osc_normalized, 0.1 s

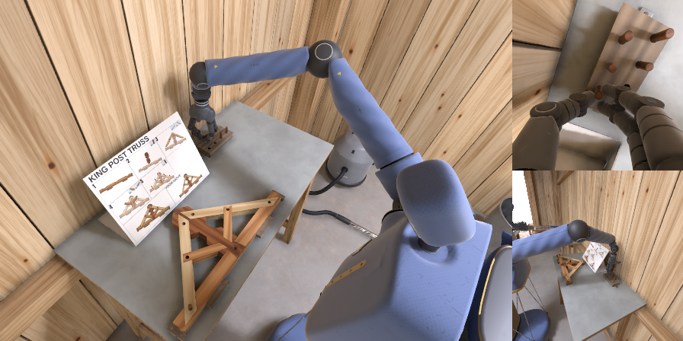R 954 -193 69, 0 0 -100, -89 -46 0, 4, tips 0 -14 177, 15 14 179, -15 10 178. Base. Camera 192 523 1024, 36 -56 -74, -78 -62 10

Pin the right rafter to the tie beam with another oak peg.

[0.000, 0.000, 0.000, 0.000, 0.000, 0.000, 1.00, 0.000, 0.018, -0.008, 0.000, -0.017, -0.002, 0.000, -0.015, -0.008, 0.000, 0.000, 0.000]
